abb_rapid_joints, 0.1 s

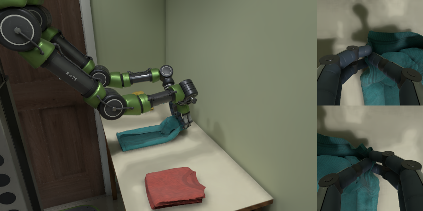R joints -8 35 61 42 -87 84, 695 -55 66, 19 6 -98, 20 -98 -3, 0, tips 0 -5 141, 12 7 144, -12 7 145. L joints -8 35 60 42 -87 84, 694 54 66, 18 -6 -98, -19 -98 2, 0, tips 0 5 141, 12 -6 144, -12 -7 144. Torso joints 637. Base. Camera 235 -1054 649, 28 87 -40, 95 -32 -2
T_ROB_R: MoveAbsJ [-8.1,34.7,60.5,42.1,-87.3,83.6], vmax, fine, tool0;
T_ROB_R: g_MoveTo 0.0;
T_ROB_R: Set_thumb [0.0,-5.3,141.4];
T_ROB_R: Set_index [11.5,6.9,143.8];
T_ROB_R: Set_middle [-11.5,7.0,144.5];
T_ROB_L: MoveAbsJ [-8.2,35.0,59.9,41.9,-87.3,84.1], vmax, fine, tool0;
T_ROB_L: g_MoveTo 0.0;
T_ROB_L: Set_thumb [0.0,5.1,140.9];
T_ROB_L: Set_index [11.5,-6.1,143.8];
T_ROB_L: Set_middle [-11.5,-7.4,144.2];
Set_torso [637.4];
Set_base [0.0,0.0,0.0];

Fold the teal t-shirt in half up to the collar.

T_ROB_R: MoveAbsJ [-8.0,29.4,73.6,42.8,-91.3,87.3], vmax, fine, tool0;
T_ROB_R: Set_thumb [0.0,9.5,133.2];
T_ROB_R: Set_index [11.5,-5.9,137.8];
T_ROB_R: Set_middle [-11.5,-7.2,137.9];
T_ROB_L: MoveAbsJ [-8.3,29.7,73.2,42.5,-91.3,87.9], vmax, fine, tool0;
T_ROB_L: Set_thumb [0.0,-9.3,133.0];
T_ROB_L: Set_index [11.5,6.0,137.9];
T_ROB_L: Set_middle [-11.5,5.5,138.0];
Set_base [-0.1,0.0,0.0];
